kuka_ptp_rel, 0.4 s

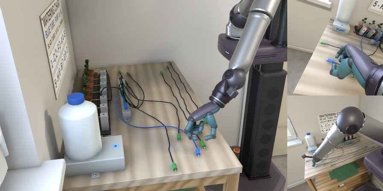R joints -81 64 -26 81 137 -17 -49, 413 544 898, 6 37 -93, 99 -17 0, 12, tips 18 28 107, 17 66 108, 6 44 74, -10 40 66, -21 39 60. Torso joints 772. Base. Camera 682 1354 1493, -9 -89 -44, -99 13 -5

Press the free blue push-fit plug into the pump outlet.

PTP_REL {A1 1.03, A2 1.27, A3 0.80, A4 -2.02, A5 0.18, A6 -0.91, A7 -0.14}
GRIP(11.3)
